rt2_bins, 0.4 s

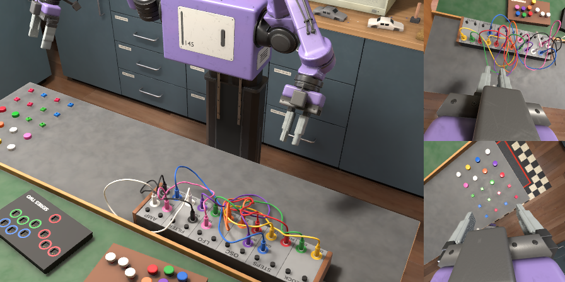R 354 -474 238, 39 -18 -90, -43 -90 0, 94. L 455 414 223, 61 -2 -79, -4 -100 0, 20. Base. Camera 1394 691 972, -70 -37 -62, -46 89 0

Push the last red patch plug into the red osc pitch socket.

0 128 128 128 128 128 128 0 123 128 131 128 128 128 201 128 128 128
